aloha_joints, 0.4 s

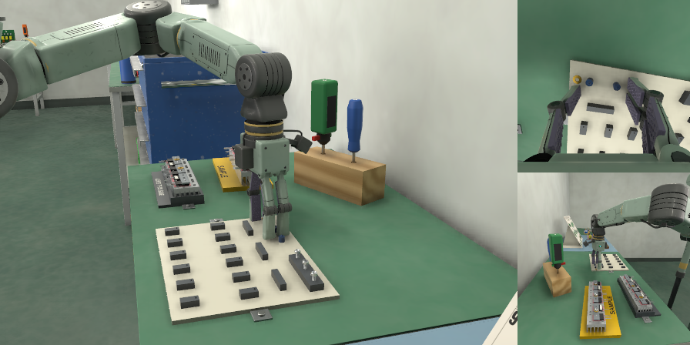R joints -38 104 98 108 79 78 -81, 686 -133 782, 0 -1 -100, 21 -98 1, 70. Torso joints 597. Base. Camera 499 -941 1130, 20 93 -30, 98 -22 -1
[-0.657, 1.807, 1.710, 1.892, 1.383, 1.358, -1.407, 0.58, 0.597, 0.000, 0.000, 0.000]

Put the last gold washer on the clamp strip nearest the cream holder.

[-0.657, 1.796, 1.704, 1.879, 1.389, 1.370, -1.225, 0.58, 0.597, 0.000, 0.000, 0.000]
